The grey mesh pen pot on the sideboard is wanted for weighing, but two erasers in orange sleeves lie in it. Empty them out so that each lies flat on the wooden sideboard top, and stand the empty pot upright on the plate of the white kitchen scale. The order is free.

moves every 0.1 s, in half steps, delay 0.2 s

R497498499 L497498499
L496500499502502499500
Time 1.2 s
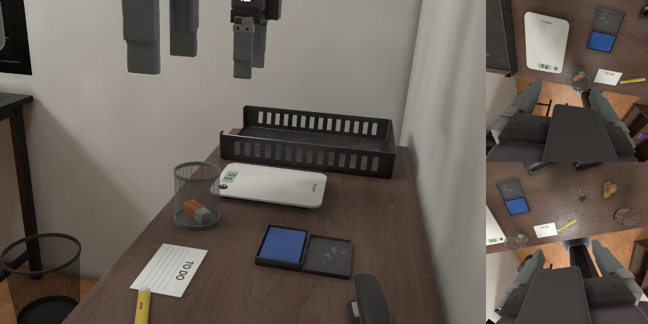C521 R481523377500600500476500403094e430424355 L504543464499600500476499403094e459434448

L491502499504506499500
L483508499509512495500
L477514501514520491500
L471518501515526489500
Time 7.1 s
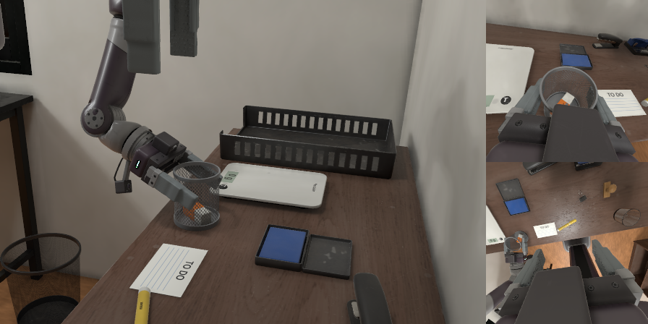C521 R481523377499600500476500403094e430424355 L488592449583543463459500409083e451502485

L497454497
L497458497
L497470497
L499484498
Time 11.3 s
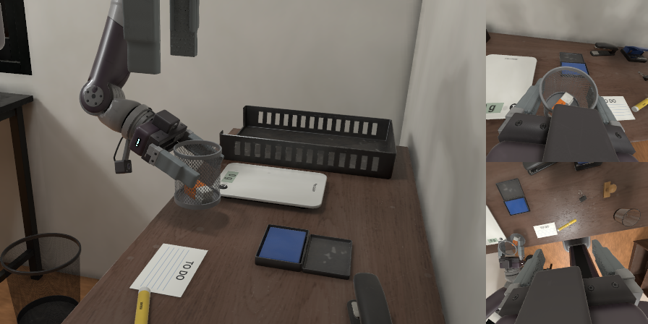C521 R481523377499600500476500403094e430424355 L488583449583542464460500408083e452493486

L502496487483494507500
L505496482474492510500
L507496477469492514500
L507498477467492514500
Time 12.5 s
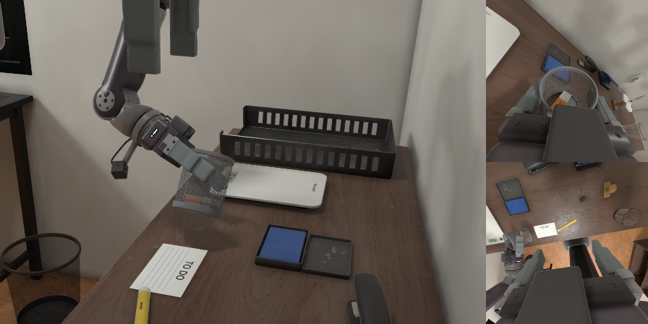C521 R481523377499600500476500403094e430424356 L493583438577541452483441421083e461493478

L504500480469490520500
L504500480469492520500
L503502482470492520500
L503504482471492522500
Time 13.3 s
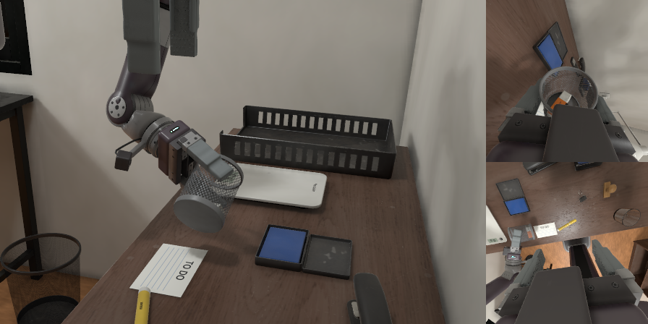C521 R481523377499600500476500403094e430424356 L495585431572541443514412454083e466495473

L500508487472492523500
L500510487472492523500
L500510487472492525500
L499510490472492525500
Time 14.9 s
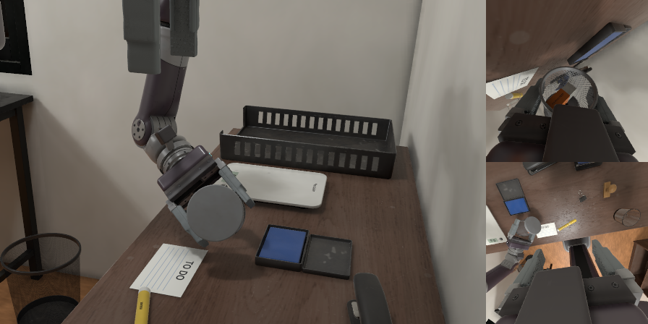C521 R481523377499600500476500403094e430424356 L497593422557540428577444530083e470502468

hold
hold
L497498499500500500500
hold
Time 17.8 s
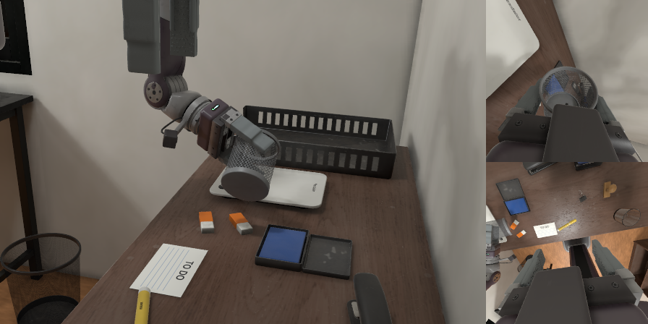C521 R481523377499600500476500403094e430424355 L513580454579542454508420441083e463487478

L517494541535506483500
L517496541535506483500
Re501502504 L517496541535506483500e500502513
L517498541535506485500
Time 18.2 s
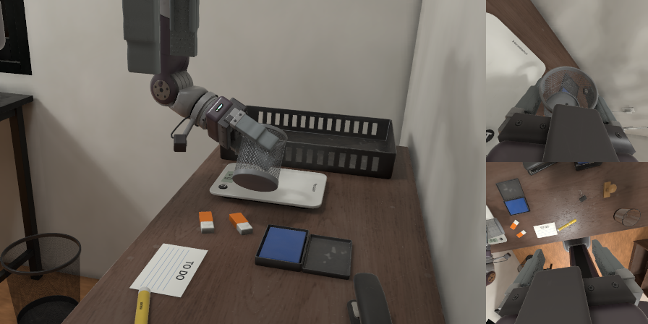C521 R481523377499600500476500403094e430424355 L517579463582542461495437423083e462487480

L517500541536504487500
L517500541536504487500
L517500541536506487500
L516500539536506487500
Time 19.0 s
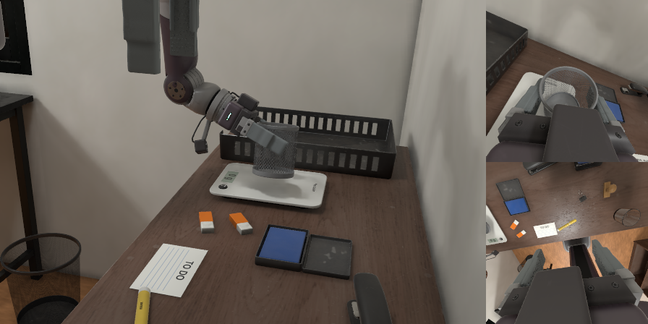C521 R481523377499600500476500403094e430424355 L526582482587542475478489403083e460490483

L505530517518502497500
L500526506
L497518499
L497508497
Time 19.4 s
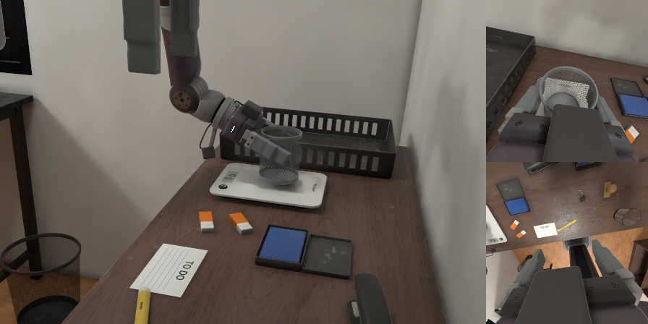C521 R481523377499600500476500403094e430424355 L527587485588542478476500403083e460497483

hold
hold
hold
hold
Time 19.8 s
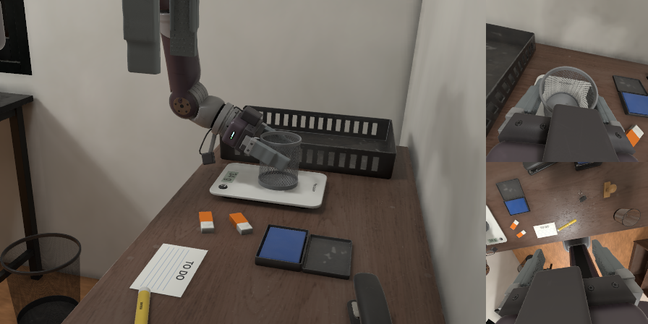C521 R481523377499600500476500403094e430424355 L527589485588543478476500403083e460499482

L497498499500500500511
hold
hold
hold
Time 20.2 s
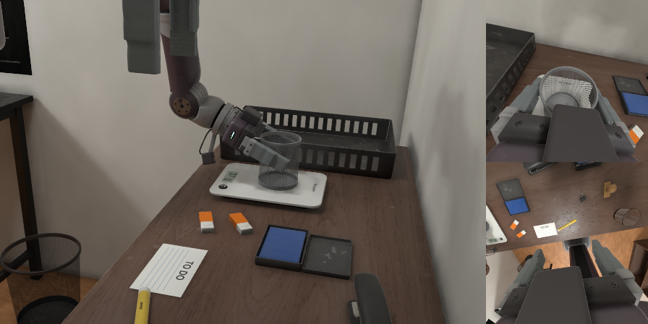C521 R481523377499600500476500403094e430424355 L527589485588543478476500403094e460499482

L496494499
L488488502
L476478503
L460466506
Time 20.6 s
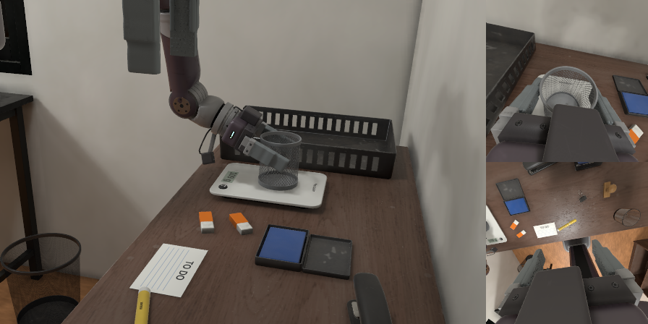C521 R481523377499600500476500403094e430424355 L526588485588543478476500403094e459498483

L449448512
L445432513
L447422510
L452416508
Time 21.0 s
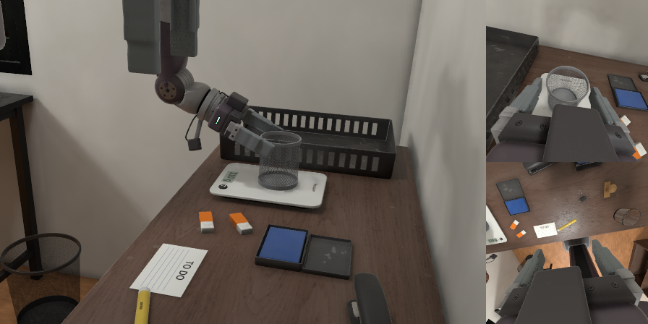C521 R481523377499600500476500403094e430424355 L517579488588543479477500403094e455487488

L461424508
L472444504
L484466501
L492484500
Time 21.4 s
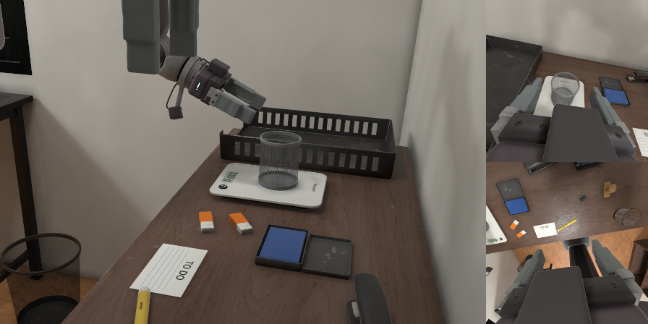C521 R480523377499600500476500403094e430424355 L509564489588543479477500403094e449472491

hold
hold
hold
hold
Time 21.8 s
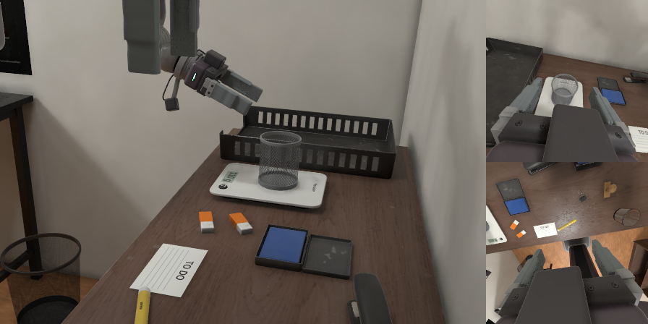C521 R481523377499600500476500403094e430424355 L508563490588543478476500403094e448470491

hold
L497496497
hold
hold
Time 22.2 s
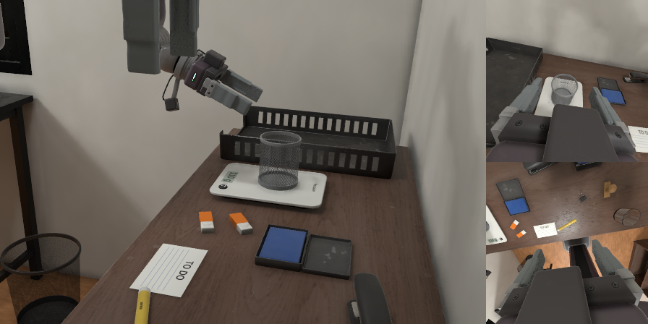C521 R481523377499600500476500403094e430424355 L508562490588543478476500403094e448470491

hold
hold
hold
hold
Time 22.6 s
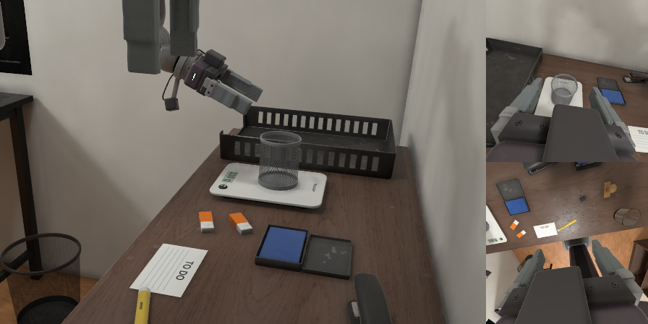C521 R481523377499600500476500403094e430424355 L508562490588543478476500403094e448470491

done
